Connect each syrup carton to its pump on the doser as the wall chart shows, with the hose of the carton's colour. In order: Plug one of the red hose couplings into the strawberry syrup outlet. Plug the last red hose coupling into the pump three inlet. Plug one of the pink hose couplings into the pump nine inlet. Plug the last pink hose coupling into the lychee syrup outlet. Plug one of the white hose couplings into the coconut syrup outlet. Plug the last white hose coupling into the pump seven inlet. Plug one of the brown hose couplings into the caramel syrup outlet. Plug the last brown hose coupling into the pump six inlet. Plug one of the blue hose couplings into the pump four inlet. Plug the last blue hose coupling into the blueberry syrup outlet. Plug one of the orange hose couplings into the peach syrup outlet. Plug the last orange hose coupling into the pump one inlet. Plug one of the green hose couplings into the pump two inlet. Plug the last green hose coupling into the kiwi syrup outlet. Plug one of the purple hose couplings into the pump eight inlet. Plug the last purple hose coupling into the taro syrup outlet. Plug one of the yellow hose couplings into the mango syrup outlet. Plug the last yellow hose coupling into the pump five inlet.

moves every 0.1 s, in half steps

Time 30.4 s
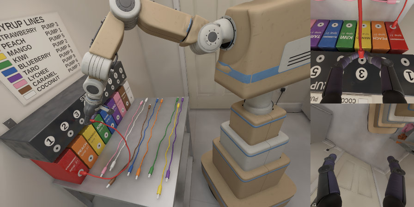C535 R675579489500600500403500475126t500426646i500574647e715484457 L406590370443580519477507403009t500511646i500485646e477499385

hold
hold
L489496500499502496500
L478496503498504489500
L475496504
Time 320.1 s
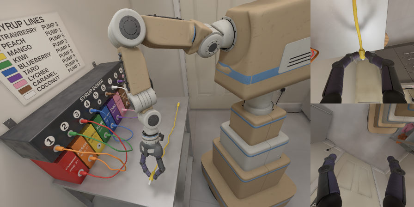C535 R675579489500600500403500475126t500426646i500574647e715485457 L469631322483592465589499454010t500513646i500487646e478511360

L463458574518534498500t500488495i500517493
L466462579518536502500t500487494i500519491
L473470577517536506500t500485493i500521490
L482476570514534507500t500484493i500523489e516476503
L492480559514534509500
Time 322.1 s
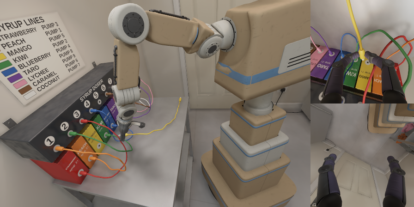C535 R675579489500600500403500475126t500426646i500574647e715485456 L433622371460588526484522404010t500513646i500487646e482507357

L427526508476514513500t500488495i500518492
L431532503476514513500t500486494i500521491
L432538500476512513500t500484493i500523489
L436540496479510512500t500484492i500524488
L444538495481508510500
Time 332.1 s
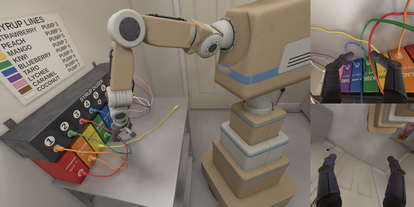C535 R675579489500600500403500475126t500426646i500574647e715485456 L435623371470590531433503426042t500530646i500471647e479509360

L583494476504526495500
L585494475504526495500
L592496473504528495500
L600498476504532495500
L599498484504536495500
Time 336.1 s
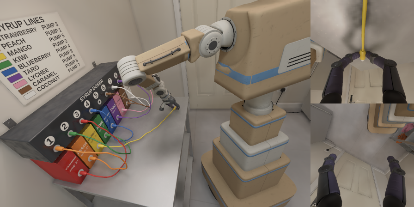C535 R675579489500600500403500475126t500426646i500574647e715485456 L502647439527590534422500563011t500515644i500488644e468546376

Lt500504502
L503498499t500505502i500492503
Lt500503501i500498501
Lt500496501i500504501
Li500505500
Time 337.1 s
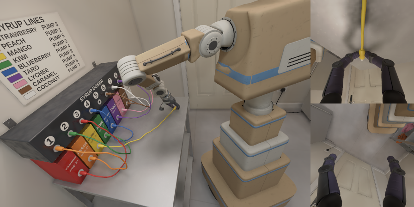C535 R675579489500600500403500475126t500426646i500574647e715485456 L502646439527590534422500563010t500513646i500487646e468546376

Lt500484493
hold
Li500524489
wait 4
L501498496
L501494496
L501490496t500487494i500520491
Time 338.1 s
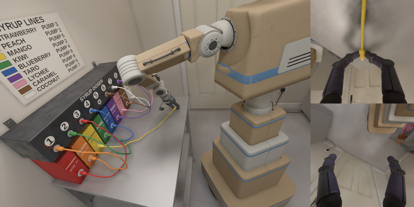C535 R675579489500600500403500475126t500426646i500574647e715485456 L502646439527590534422500563009t500513646i500487646e468546376

L503484499t500492497i500513495
L502484501t500494498i500511496
L502488501t500493497
hold
hold
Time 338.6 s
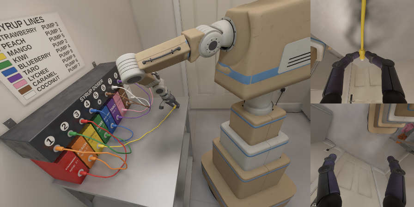C535 R675579489500600500403500475126t500426646i500574647e715485456 L502644439527590534422500563010t500514646i500487647e468544375

L501498498
L501496498
L501486496500498500500
L502472494500494500500
L497460490499488502500
L488450485499482502500
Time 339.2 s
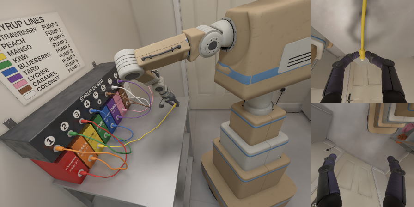C535 R675579489500600500403500475126t500426646i500574647e715485456 L502640438526590535420500560010t500514646i500487647e468538375

L474444476498472499500
L463440466498466499500
L449440457498464499500
L437442450498464499500t500491496i500514494
L430444441498462499500t500489496i500516493
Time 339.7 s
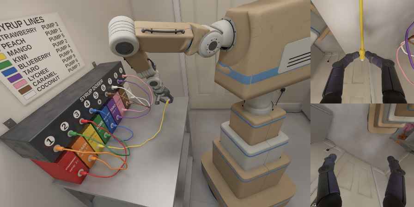C535 R675579489500600500403500475126t500426646i500574647e715485456 L490624429514591539405501533010t500513646i500487647e473513371

L430446435498464499500t500488495i500518492
L432450427497464501500t500490496i500516493
L441454422497464501500t500488495i500518492
L454460414498462499500t500487494i500521490
L467466414499462497500t500488495i500518492
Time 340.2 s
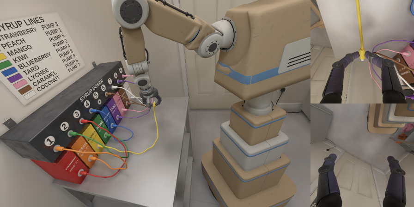C535 R675579489500600500403500475126t500426646i500574647e715485456 L473612409501592540400501499009t500513646i500487647e486495363

L470470428498462499500t500490496i500516493
L464472447498462499500t500489495i500518492
L454470469498462499500t500487494i500521490
L443466486498462499500t500485493i500523489
L435466498499462502500i500524488
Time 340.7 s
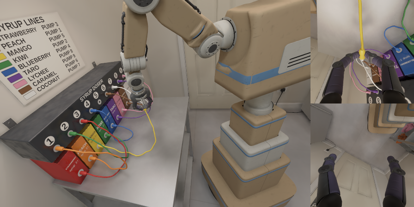C535 R675579489500600500403500475126t500426646i500574647e715485456 L461604397488592537407502464009t500513646i500487646e494489359

L430464507499464502500t500487494i500521490
L427464515499462502500t500492497i500513494
L426464516501462503500t500494498i500511496
L432468518501462504500
L434470519499462504500t500493497
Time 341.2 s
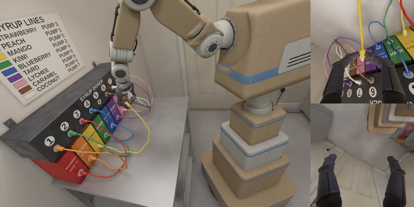C535 R675579489500600500403500475126t500426646i500574647e715485456 L441596400475592530425501434010t500514646i500487647e493488364

L441474517499462504500
L448478516501462504500
L454480516501460504500
L459484513499462502500
L464488511499464502500
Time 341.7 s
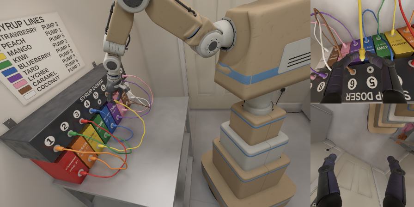C535 R675579489500600500403500475126t500426646i500574647e715485456 L427591404464592519452499412010t500513646i500487647e489488371

L466492511499464504500
L467494510499468504500
L469496508499476502500
L475496506499484502500
L482498502
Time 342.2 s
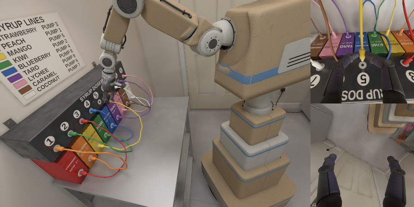C535 R675579489500600500403500475126t500426646i500574647e715485456 L417590407460591508476498403010t500513646i500487647e484491379

L489496500499498502500
L497496501
hold
L503496499
hold
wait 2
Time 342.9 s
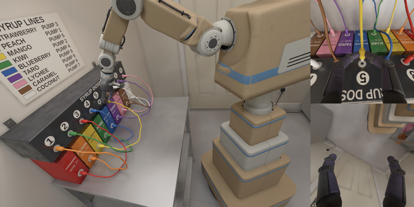C535 R675579489500600500403500475126t500426646i500574647e715485456 L416590407459591507477497403010t500513646i500487647e484492379

hold
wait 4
L491494501499500491500t500491496i500514494
L479494505497500484500t500487494i500521490
L477494505498500487500t500486494i500522489
L482496504t500486494i500523489
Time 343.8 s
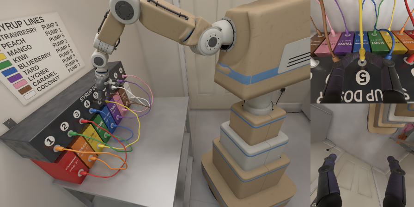C535 R675579489500600500403500475126t500426646i500574647e715485456 L412590408467594506477498403009t500513646i500487646e481495383

L484496503
L483494505i500522489
L484496503
L486498504
L487496502t500482491i500526486
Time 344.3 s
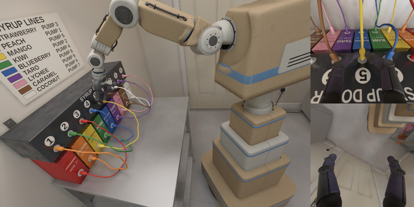C535 R676579489500600500403500475126t500426646i500574647e715485456 L408590410467594506477498403009t500513646i500488646e479498385

L487496502t500479490i500530483
L491498501t500476487i500534479
L489498502t500474485i500538475
L486498504t500471483i500541472
L482498504t500470482i500542470
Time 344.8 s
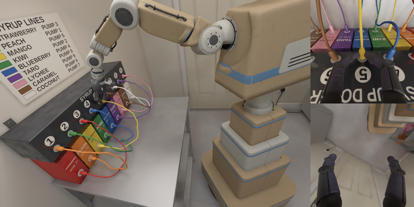C535 R676579489500600500403500475126t500426646i500574647e715485456 L407590410468594506477498403007t500512645i500488646e478499386

L477498505
L473500505
L477500505
L480498503
L487498502
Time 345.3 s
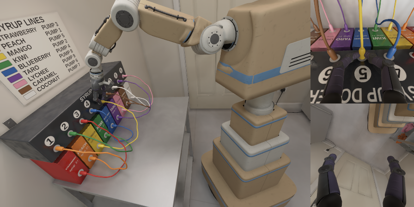C535 R676579489500600500403500475126t500426646i500574647e715485456 L405590410468595506477498403007t500512645i500488646e477501388

L496496501
L503496499501500504500
L508496496
L508496496
hold
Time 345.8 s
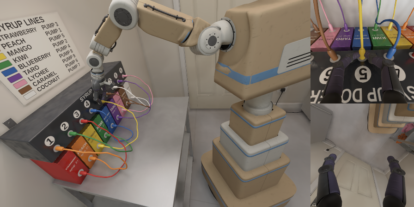C535 R675579489500600500403500475126t500426646i500574647e715485456 L406590410466594506476498403007t500512645i500488646e478498386

hold
L507494498t500477488i500534480
L508492496t500492497i500513495
L510484497t500501500i500499500
L512474496501500498500t500503500i500497500
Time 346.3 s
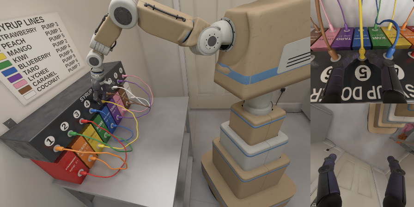C535 R675579489500600500403500475126t500426646i500574647e715485456 L407589410466594506477498403009t500513645i500487646e479498385

L515460495502498494500t500505499i500496499e511482504
L515452495504498489500t500515500i500484500e511482506
L522454493507494479500t500514501
L536460489509490475500i500489501
L561466483505486485500
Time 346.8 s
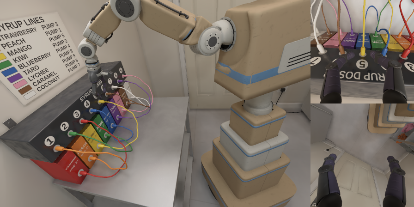C535 R675579489500600500403500475126t500426646i500574647e715485456 L413579408479597510482506402040t500528646i500472646e482493384

L586470477501486498500
L605474473497494508500e562450433
L611480473495502513500e560468413
L607486474497508516500e555488403
L601490472496512518500e550506401
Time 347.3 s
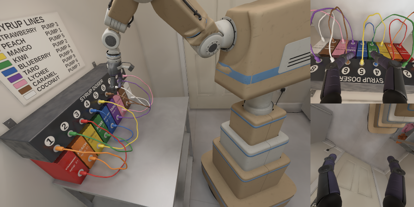C535 R676579489500600500403500475126t500426646i500574647e715485456 L437574403471595508484504401041t500529646i500471647e497483364

L593498471497514520500e544520405
L576502472498514518500e532528420
L550504477498510512500e519526445
L531502483e510522465
L516502491e500518481
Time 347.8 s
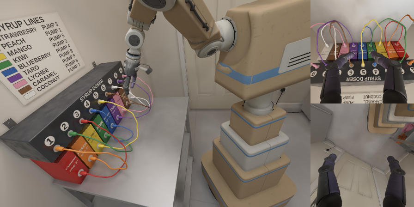C535 R675579489500600500403500475126t500426646i500574647e715485457 L454574397459591510475499403041t500529646i500471647e506490346

L508500496e494514487
L503498497500500500500e492512493
Le492512493
L503498499
hold
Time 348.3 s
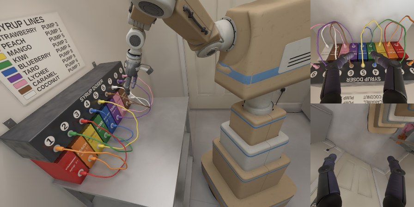C535 R675579489500600500403500475126t500426646i500574647e715485457 L454575397459591510475499403041t500529646i500471647e504493343

hold
hold
hold
hold
hold
